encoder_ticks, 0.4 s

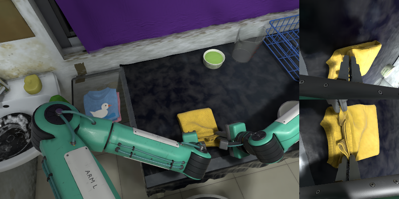R joints 83 36 -112 141 -152 80 25, 425 -82 800, 56 20 -80, 82 -5 57, 4. L joints 95 23 -122 136 32 -72 33, 435 32 798, 55 -24 -80, 82 -5 57, 3. Torso joints 541. Base. Camera 205 209 1536, 52 -9 -85, -25 -97 -6
2990,2462,770,3650,314,2955,2329,4,3128,2313,660,3592,2409,1225,2419,3,541,0,0,2048

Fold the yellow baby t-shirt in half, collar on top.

2985,2455,751,3649,284,2961,2344,3,3121,2303,645,3594,2380,1212,2438,2,541,0,0,2048
